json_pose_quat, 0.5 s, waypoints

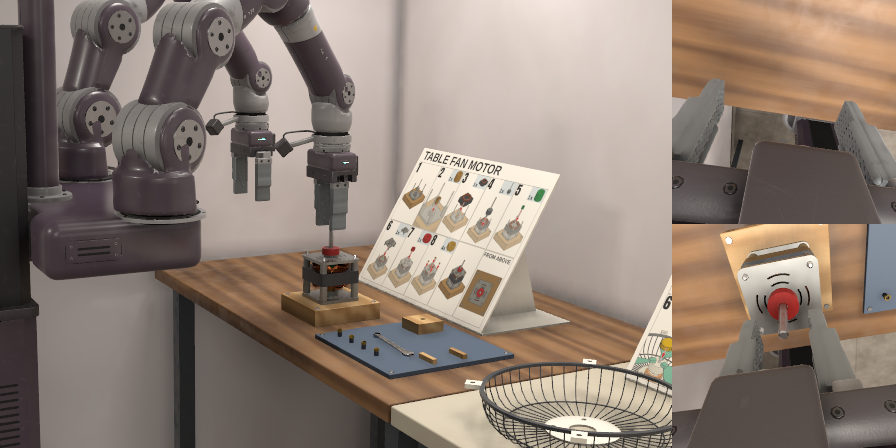R 441 -1 162, 0 -1 -100, 0 -100 1, 40. L 422 291 173, 0 0 -100, 0 -100 0, 94. Base. Camera -441 -1586 493, 48 86 -18, 87 -49 2
{"right": {"position": [0.441, -0.001, 0.162], "rotation": [0.003, 1.000, 0.001, 0.002], "gripper": 0.040}, "left": {"position": [0.422, 0.291, 0.173], "rotation": [0.001, 1.000, 0.000, 0.002], "gripper": 0.094}, "base": [0.000, 0.000, 0.000]}

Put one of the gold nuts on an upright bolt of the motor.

{"right": {"position": [0.420, -0.058, 0.172], "rotation": [0.003, 1.000, 0.000, 0.000], "gripper": 0.018}, "left": {"position": [0.422, 0.290, 0.173], "rotation": [-0.001, 1.000, 0.000, 0.000]}}
